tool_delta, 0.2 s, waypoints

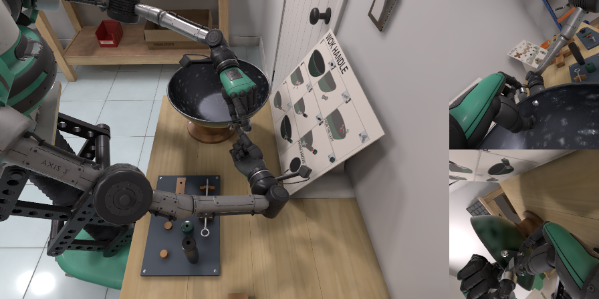R 36 535 495, -45 -52 73, 2 81 59, 0, tips 13 37 123, 17 55 125, 7 45 63, -10 43 56, -22 41 51. L 33 498 489, 18 87 -45, -33 49 81, 40, tips 15 -13 125, 15 -90 126, 6 -45 63, -10 -43 56, -22 -42 51. Base. Camera 646, -1 78 62, 100 1 0

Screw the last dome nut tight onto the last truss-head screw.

R500500500500500502501t512529486i504475488m500500500r500500500l500500500 L500501503502500499486t501487498i501515501m500501500r500500500l501501500 B500500500
